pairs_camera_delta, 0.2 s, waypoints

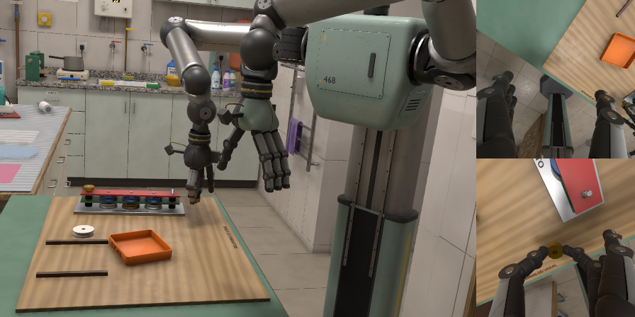R -116 101 1388, -9 96 25, 21 -22 95, 21, tips 0 -21 145, 23 81 144, 0 18 147, -23 82 144. L 21 26 992, -8 97 24, -70 -23 67, 126, tips 0 76 145, 23 -74 147, 0 -74 147, -23 -74 147. Base. Camera 527, 9 -97 -24

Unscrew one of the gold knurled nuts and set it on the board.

R: position x=+8 y=+24 z=-4 rotation rx=-2.8 ry=+27.4 rz=+7.2 grip=-15 thumb thumb_x=+0 thumb_y=+11 thumb_z=-4 index index_x=+0 index_y=+0 index_z=+0 middle middle_x=+0 middle_y=-17 middle_z=-6 ring ring_x=+0 ring_y=+0 ring_z=+0 | L: position x=+0 y=+0 z=+0 rotation rx=+0.0 ry=+0.0 rz=+0.1 | base forward=+0 left=+0 turn_left=+0.0
